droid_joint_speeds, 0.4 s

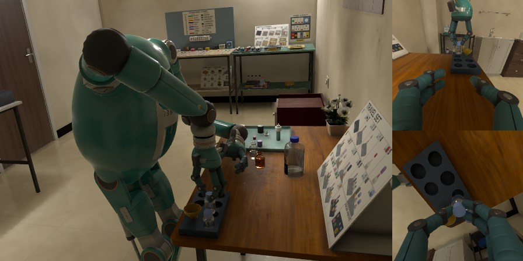R joints 107 79 -123 125 84 -51 89, 358 -295 94, 0 -1 -100, 91 -42 1, 13, tips 0 -15 144, 12 16 146, -12 14 145. L joints 19 20 -28 95 99 -56 8, 356 -51 56, 3 -99 -16, -100 -3 0, 45, tips 0 32 145, 12 -31 147, -12 -31 146. Torso joints 472. Base. Camera 627 -1092 587, -32 88 -34, 95 31 -8

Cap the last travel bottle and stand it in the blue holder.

[-0.05, -0.04, 0.01, 0.00, -0.11, 0.08, 0.10, 1.00, 0.000, 0.000, 0.000, 0.000, 0.000, 0.000, 0.000, 0.000, 0.000, 0.00, 0.00, 0.00, 0.00, 0.00, 0.00, 0.00, 0.64, 0.000, 0.000, 0.000, 0.000, 0.000, 0.000, 0.000, 0.000, 0.000, 0.000, 0.000, 0.000, 0.000]
